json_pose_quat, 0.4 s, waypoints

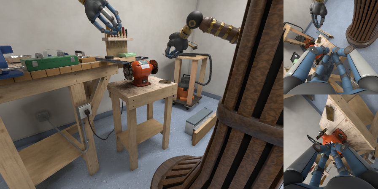R 466 -200 1021, 70 -21 -68, 19 98 -10, 0, tips 0 -9 179, 11 -1 180, 0 10 180, -11 1 180. L 557 156 1178, -28 -68 -68, -95 29 10, 20, tips 0 20 179, 20 0 179, 0 -20 179, -19 0 179. Base. Camera -150 569 1123, 71 -59 -39, -64 -77 -1
{"right": {"position": [0.466, -0.200, 1.021], "rotation": [0.389, 0.066, 0.915, -0.085], "gripper": 0.000, "thumb": [0.000, -0.009, 0.179], "index": [0.011, -0.001, 0.180], "middle": [0.000, 0.010, 0.180], "ring": [-0.011, 0.001, 0.180]}, "left": {"position": [0.557, 0.156, 1.178], "rotation": [0.347, 0.561, -0.726, 0.197], "gripper": 0.020, "thumb": [0.000, 0.020, 0.179], "index": [0.020, 0.000, 0.179], "middle": [0.000, -0.020, 0.179], "ring": [-0.019, 0.000, 0.179]}, "base": [0.000, 0.000, 0.000]}

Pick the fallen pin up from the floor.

{"right": {"position": [0.494, -0.117, 1.085], "rotation": [0.428, -0.043, 0.889, -0.157], "thumb": [0.000, -0.004, 0.176], "index": [0.002, 0.000, 0.175], "middle": [0.000, 0.001, 0.176], "ring": [-0.001, 0.000, 0.175]}, "left": {"position": [0.559, 0.085, 1.166], "rotation": [0.510, 0.589, -0.590, 0.212], "thumb": [0.000, 0.019, 0.179], "index": [0.019, 0.000, 0.179]}}
